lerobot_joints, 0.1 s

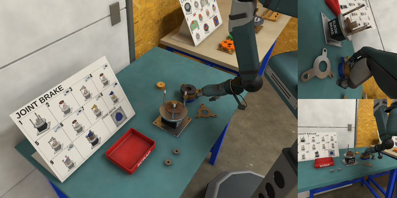R joints -55 72 133 -79 -34, 290 315 59, 48 10 -87, 14 97 19, 34, tips 15 13 124, 15 80 125, 6 43 74. Torso joints 811. Base. Camera -464 643 790, 73 -7 -69, -10 -100 0
{"j1.pos": -54.7, "j2.pos": 72.0, "j3.pos": 132.5, "j4.pos": -79.0, "j5.pos": -33.7, "grip.pos": 35, "thumb_x.pos": 15.2, "thumb_y.pos": 13.2, "thumb_z.pos": 124.2, "index_x.pos": 15.4, "index_y.pos": 80.2, "index_z.pos": 125.0, "middle_x.pos": 6.2, "middle_y.pos": 43.4, "middle_z.pos": 74.5, "t1.pos": 811.4, "forward.pos": 0.0, "left.pos": 0.0, "turn_left.pos": 0.0}

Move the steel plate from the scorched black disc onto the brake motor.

{"j1.pos": -54.5, "j2.pos": 71.5, "j3.pos": 132.7, "j4.pos": -78.0, "j5.pos": -28.8, "grip.pos": 35, "thumb_x.pos": 15.3, "thumb_y.pos": 12.9, "thumb_z.pos": 124.2, "index_x.pos": 15.5, "index_y.pos": 80.4, "index_z.pos": 125.0, "middle_x.pos": 6.2, "middle_y.pos": 43.4, "middle_z.pos": 74.0, "t1.pos": 811.4, "forward.pos": 0.0, "left.pos": 0.0, "turn_left.pos": 0.0}
